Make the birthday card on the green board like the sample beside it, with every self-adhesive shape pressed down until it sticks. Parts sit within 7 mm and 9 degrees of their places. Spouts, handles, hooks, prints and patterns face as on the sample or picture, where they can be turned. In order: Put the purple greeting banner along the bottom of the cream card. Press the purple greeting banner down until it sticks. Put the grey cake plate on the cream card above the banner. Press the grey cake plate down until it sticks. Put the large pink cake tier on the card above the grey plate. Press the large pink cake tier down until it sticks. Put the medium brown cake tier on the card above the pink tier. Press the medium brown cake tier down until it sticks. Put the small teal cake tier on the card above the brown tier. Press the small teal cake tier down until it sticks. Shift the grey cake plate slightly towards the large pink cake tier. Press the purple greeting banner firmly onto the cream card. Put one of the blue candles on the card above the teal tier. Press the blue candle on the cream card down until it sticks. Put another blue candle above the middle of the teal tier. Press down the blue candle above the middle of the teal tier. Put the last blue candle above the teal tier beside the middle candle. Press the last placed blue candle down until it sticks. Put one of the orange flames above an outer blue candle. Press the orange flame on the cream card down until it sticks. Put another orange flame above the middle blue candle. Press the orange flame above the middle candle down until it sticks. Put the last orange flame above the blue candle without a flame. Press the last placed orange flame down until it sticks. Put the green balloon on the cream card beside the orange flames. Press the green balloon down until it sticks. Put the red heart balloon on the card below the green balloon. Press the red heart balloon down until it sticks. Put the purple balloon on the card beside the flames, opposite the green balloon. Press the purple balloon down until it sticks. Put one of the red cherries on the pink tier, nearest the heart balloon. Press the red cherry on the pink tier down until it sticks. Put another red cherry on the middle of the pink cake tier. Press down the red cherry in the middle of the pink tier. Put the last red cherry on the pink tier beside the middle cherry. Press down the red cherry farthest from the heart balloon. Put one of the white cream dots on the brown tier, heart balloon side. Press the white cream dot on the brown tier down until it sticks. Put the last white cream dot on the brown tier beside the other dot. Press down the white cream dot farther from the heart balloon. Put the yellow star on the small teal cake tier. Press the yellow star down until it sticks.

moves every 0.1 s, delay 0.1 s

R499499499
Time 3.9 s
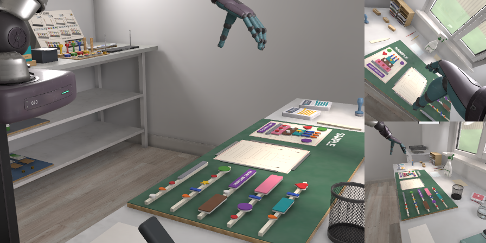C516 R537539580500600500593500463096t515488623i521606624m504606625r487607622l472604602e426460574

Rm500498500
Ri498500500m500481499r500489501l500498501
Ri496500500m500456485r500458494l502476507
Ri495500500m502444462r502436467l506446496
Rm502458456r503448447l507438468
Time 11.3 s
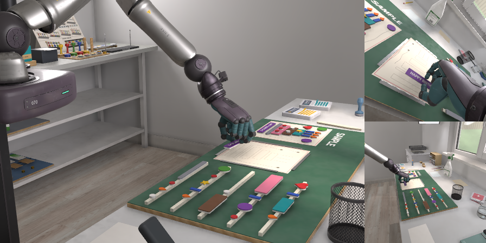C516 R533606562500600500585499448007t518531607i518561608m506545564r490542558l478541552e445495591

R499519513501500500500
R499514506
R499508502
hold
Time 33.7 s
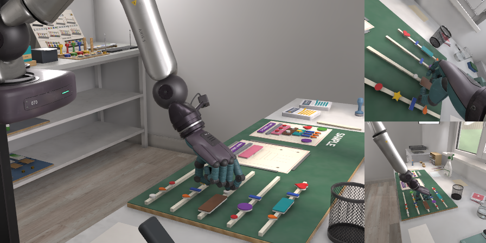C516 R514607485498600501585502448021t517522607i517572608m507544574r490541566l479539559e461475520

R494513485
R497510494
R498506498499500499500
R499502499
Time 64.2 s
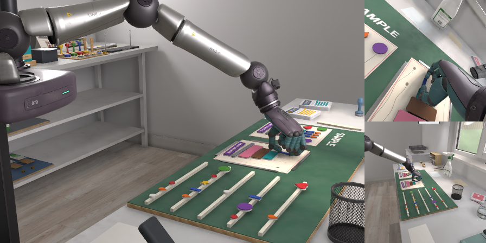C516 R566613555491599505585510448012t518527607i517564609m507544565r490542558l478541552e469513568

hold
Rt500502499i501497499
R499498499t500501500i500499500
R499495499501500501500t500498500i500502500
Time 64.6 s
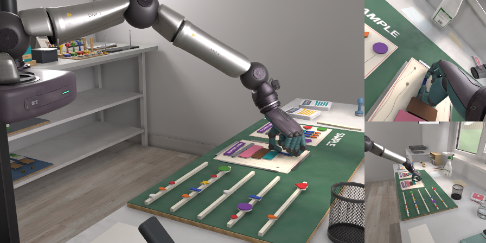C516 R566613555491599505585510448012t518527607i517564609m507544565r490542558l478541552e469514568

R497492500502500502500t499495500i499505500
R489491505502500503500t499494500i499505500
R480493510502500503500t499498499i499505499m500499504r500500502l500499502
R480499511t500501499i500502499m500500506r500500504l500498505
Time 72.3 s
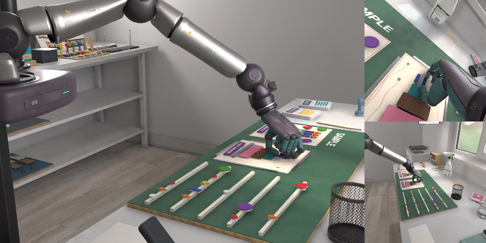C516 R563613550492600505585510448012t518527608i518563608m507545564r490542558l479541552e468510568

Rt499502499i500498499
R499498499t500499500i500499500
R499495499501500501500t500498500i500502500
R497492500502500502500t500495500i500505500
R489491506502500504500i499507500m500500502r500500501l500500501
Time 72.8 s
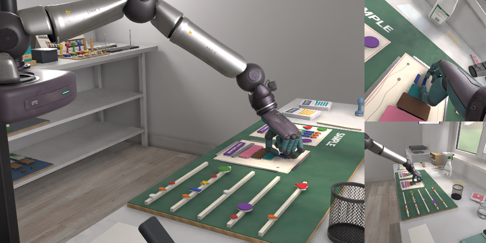C516 R563612550491599506585510448014t517526608i518564608m507545564r490542558l479541552e468509567

R480493511502500504500t499499499m500499505r500498503l500498503
R481499511t500501499i500502499m500500506r500497504l500499505
R487504507i500500499m500500506r500499505
R494510503m500499505l500500503
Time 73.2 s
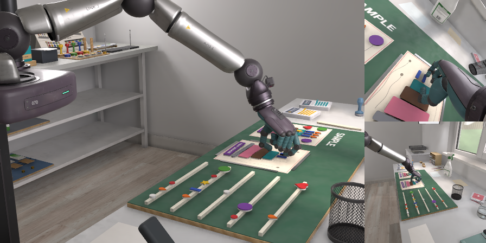C516 R558611553488599508584515448018t517524607i517570608m507544569r490539561l478539556e467506568

R497513500r500501503
R498510500m500499502l500500502
Rr500500502
hold
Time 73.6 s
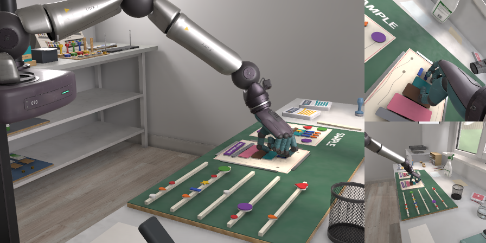C516 R558612553488599508585514448017t517524607i517568605m507543573r490540565l478539558e467507569

Ri499503504
hold
R497507501501500502500i499504505
Ri499504505
Ri499505506
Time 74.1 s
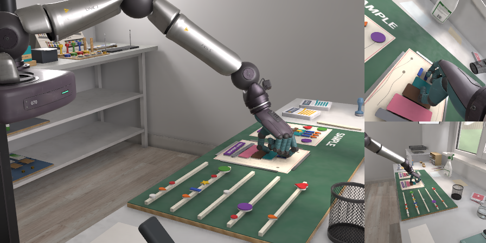C516 R558613553489599507585513448016t517524607i518567605m507543574r490540566l478539559e467507569

R496506501t499498500i498508506
R496497501i498509506
R494487498i498510505
R484482487500500501500i498510504
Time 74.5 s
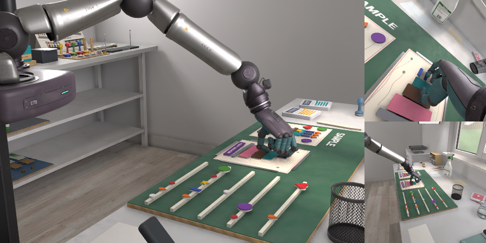C516 R558612553489599508584514448019t517523607i517569608m507543574r490540566l478540559e466506569

R473480472499500499500
R460483458499500498500i500499498
R452489450498500497500i501495497
R448495445498500497500i501494497
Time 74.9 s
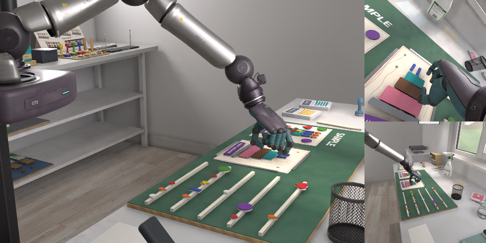C516 R550607545489599507585513448023t516522607i516576610m507543574r490540566l478540559e463494567

R446498443498500497500
R445499443498500497500
R445499443498500497500
R445499444498500497500
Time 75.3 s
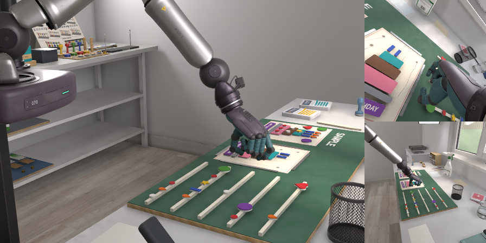C516 R536606530493600505585509448020t516522607i517572608m507543574r490540566l478540559e461485561

R445499443498500498500
R445500443498500498500
R446500444498500497500
R450503449498500497500
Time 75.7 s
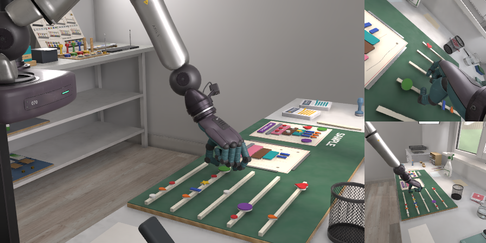C516 R519606512495600503585505448020t516522607i517572608m507543574r490540566l478540559e460476547

R456506456498500497500
R468511468499500497500
R479514479499500498500
R488513488
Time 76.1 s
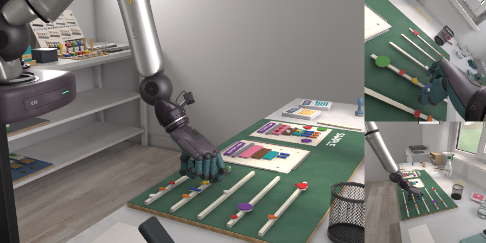C516 R506608497499600501585501448020t516522607i517572608m507543574r490540566l478540559e460474533

R494510495
hold
hold
hold
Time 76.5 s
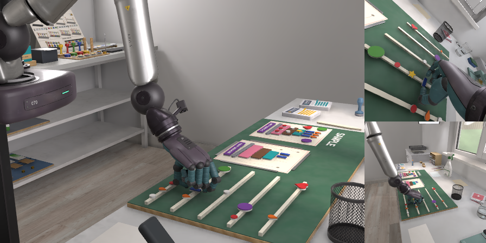C516 R503611495500600500585500448020t516522607i517572608m507543574r490540566l478540559e462476530

R499500499
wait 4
R500499500t501502500i501495500
R500499499
Rt501503500i501495500
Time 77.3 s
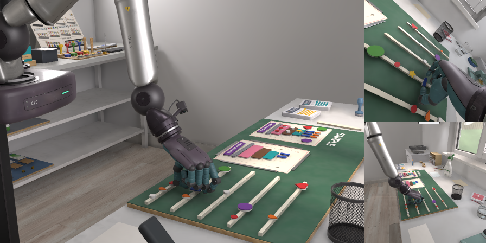C516 R503612494500600500585500448018t517523607i517569608m507543574r490540566l478540559e463476530

R500499499t500503500i500495500
Rt500503500i500495500
Rt500503500i500495500
Rt500500499i501495500
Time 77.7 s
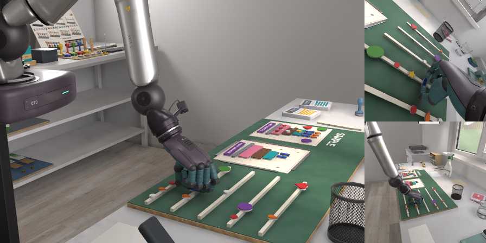C516 R503611494500600500585500448012t517526607i518564608m507543574r490540566l478540559e463476529

Rt500501499i500498499
Rt500504498i501496497m500500498r500501498l501500498
Rm500500497r500500497
Rt500505498i501495497m500500497l501500497
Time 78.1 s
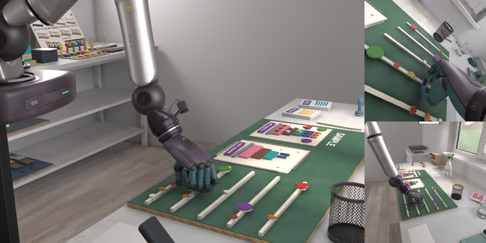C516 R503611494500600500585500448012t517527607i518563608m507543573r490540565l479540558e463476529

R499499500i501494498m500500497r500500497
R500493501t500503498m500500497r500500497l500500498
R503487504
R514484513m500500497r500500497l500500498
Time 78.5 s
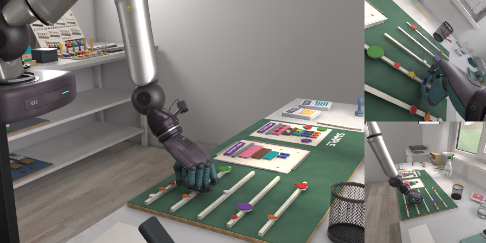C516 R503611495500600500585500448011t517528607i518564609m507543569r491540561l479540556e462475530

R526485523
R539490534501500501500m500500497r499501498l500501498
R547494542501500502500
R551497546
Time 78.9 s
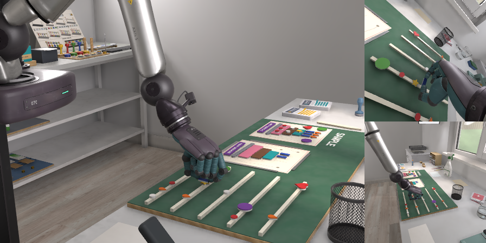C516 R510607500500600500585501448011t517528607i518564609m507543566r490540559l479540554e461474536

R553498548501500502500m500501499r500501499l500501499
R553498549502500502500
R553498549
R553499549502500502500
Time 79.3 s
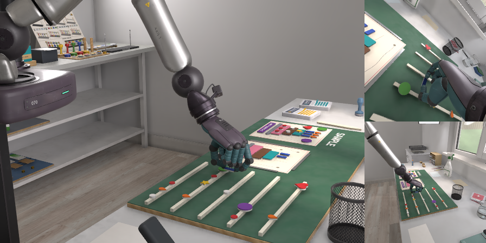C516 R526606514497600502585504448011t517528607i518564609m507544564r490541558l478541553e462480551

R553499549
R553499549501500502500
R552499548
R548502544501500502500
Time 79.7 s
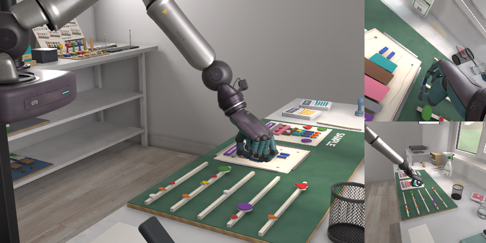C516 R543606530494600504585507448012t518528607i518564609m507544564r490541558l478541552e463490563

R542506539
R531512529502499501500
R519516518501499501500
R509515509
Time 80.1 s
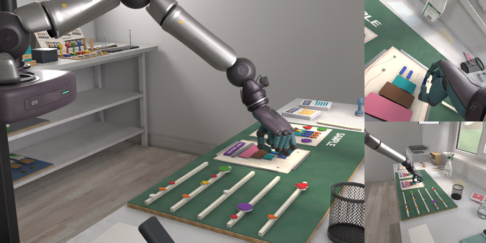C516 R557608543492600504585509448012t518528607i518564609m507544564r490541558l478541552e466502568

R503512504501500500500
R501506501
hold
hold
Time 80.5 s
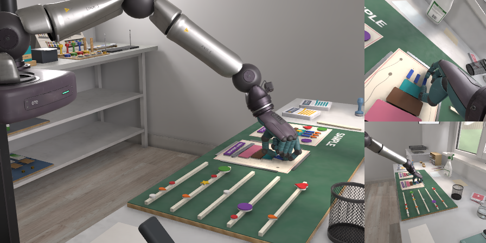C516 R560613545491599505585510448012t518528607i518564609m507544564r490541558l478541552e468507567

hold
Rt500502499i501495498r500501500
R499497499t500501499i500498499
R499495499501500501500t500499500i500501500r500499500
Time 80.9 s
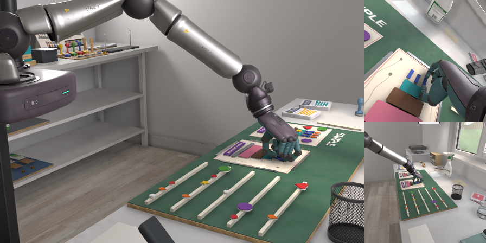C516 R560613545492599506585510448012t518528607i518564609m507544564r490542558l478541552e468507567

R497492500501500503500t500496500i500504500r500499500
R489492505502500504500t499494502i499505500
R480493510502500504500t499497500i499506500m500499503r500500502l500499502
R480499510i499503499m500500506r500500504l501498503
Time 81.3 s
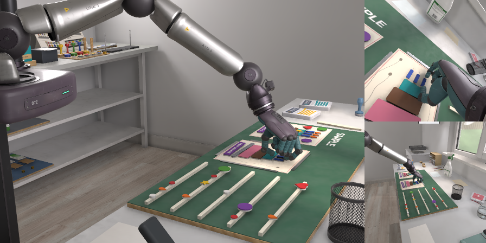C516 R559611546489599507585513448018t517523608i517568609m507544564r490541558l478541552e467504567

R487504507t500501498i500501499m500500506r500499503l500499502
R494510502t500501499m500500506r500500502l501498503
R498513500m499500504r500500502l501499503
R498511499r500500502l501499503
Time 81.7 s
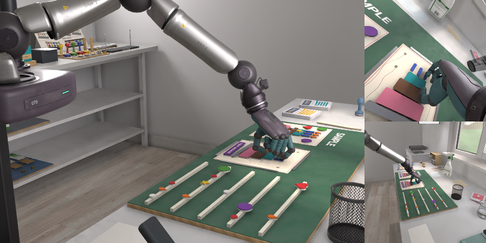C516 R555612548487599508584515449018t517523607i517570608m507544571r490540561l478540555e466503568

Rm500500502r500500502
R497508501m500500501r500500502l500500501
Ri499503504r500500502l500500501
Rr500500502
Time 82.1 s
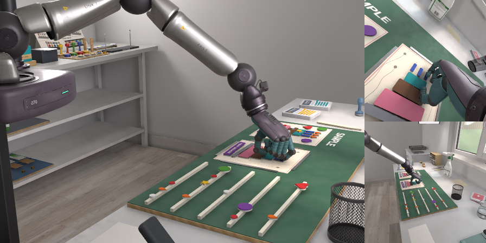C516 R555613548489599508585514448016t517524607i518567605m506543574r490541564l479539558e466505568

Ri499504505
R496505501t500501500i499504504l500500501
R496496501t500503499i499500502m500500499l500501500
R493486499t501505498i500498501m500500497r500500497l501501498
R482481490500500501500t501500500i499501502m500500501r500500501l500501500
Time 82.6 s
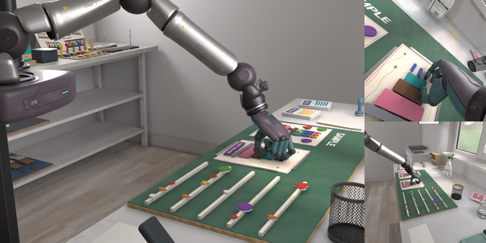C516 R555612548488599508584514448015t517526606i517568606m506543573r490541566l479539559e466504568

R470478479499500499500t500499501l500500501
R456482468499500498500i500502501m500500502
R447489461499500497500
R442495457499500497500
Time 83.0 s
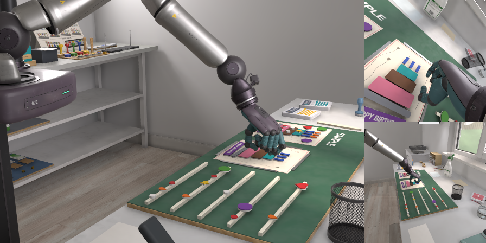C516 R544606540489599507585513448015t517526607i517568608m506543574r490540566l479539560e462491567

R440498455498500498500
R439499455498500498500
R439499455498500498500
R439499455498500497500
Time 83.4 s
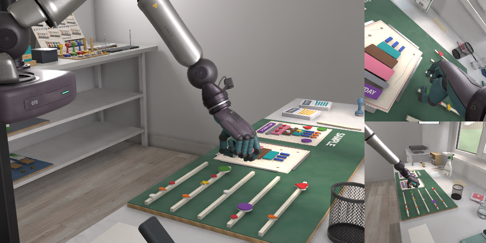C516 R526606526492600505585509448015t517526607i517569608m506543574r490540566l479539560e459480559

R439499455
R439499456498500498500
R439500456499500498500
R439500456499500497500
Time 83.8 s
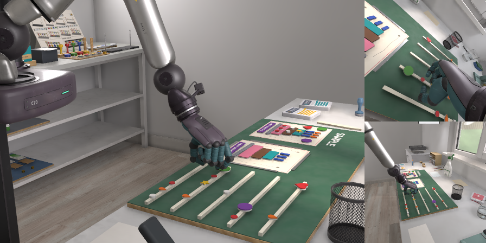C516 R509606514495600503585506448015t517526607i517569608m506543574r490540566l479539560e458474549

R440500457499500497500
R444502460498500497500
R451506466
R464511475499500498500
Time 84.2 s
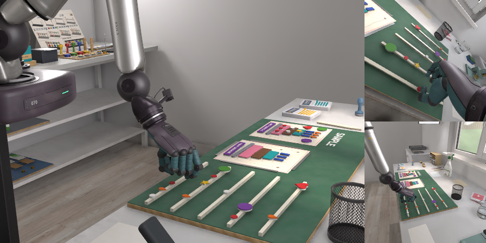C516 R491606501498600501585502448015t517526607i517569608m506543574r490540566l479539560e457469534

R476514483499500498500
R487514491
R494510496
R497506498
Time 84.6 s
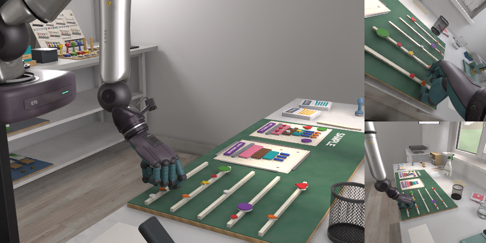C516 R484610495500600500585500448015t517526607i517569608m506543574r490540566l479539560e460473526

hold
hold
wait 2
R500500500t500505500i500495500
hold
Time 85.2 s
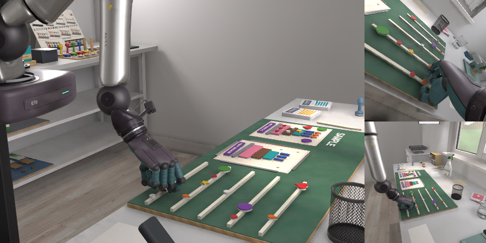C516 R484611495500600500585500448015t517526607i517568608m506543574r490540566l479539560e461474525

Ri500495500
Ri501495500
Ri501495500
Rt500497500i500495500
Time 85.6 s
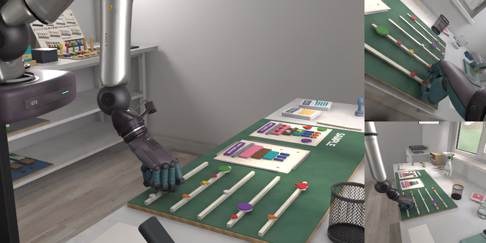C516 R484612495500600500585500448007t517531607i518562608m506543574r490540566l479539560e461474526

Rt501498499i500499499
Rt500500499i500498499m500500499r500500498l500500499
Rm500500497r500500497l500500498
R499499500t500502500l500500497
R501493501m500500497r500500497
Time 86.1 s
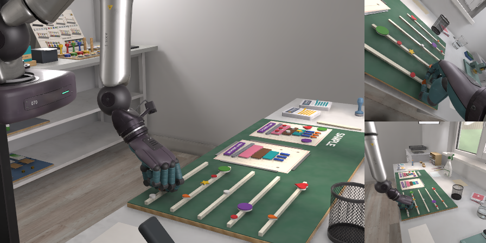C516 R484611495500600500585500448007t517530606i518560608m506543573r490541565l478539559e461474526

R504487503
R517484511t500501499i500498499
R531485519501500501500t500502499
R546490530501499502500
